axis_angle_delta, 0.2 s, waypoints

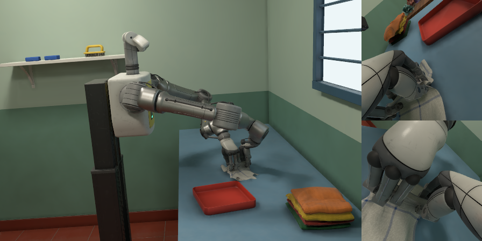R 586 30 836, -1 2 -100, -32 95 2, 1, tips 18 45 132, 24 61 134, 7 62 135, -12 58 131. L 504 -1 835, 6 0 -100, -39 92 -2, 2, tips 18 -45 133, 25 -62 134, 6 -64 134, -11 -61 132. Base. Camera 298 -1704 1482, -2 98 -22, 100 0 -7

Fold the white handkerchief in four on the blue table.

right position: 0.0 -0.1 1.5; rotation: 0.17 0.98 -0.10 0.1; gripper: 0.0; thumb: 0.0 0.4 -0.2; index: -0.1 -0.3 -0.1; middle: 0.0 -0.2 -0.1; ring: 0.0 -0.1 0.0
left position: 0.0 0.0 1.5; rotation: 0.08 0.12 -0.99 0.4; gripper: 0.0; thumb: 0.0 -0.5 -0.2; index: 0.0 0.3 -0.1; middle: 0.0 0.2 -0.1; ring: 0.0 0.1 0.0
base: 0.0 0.0 0.0
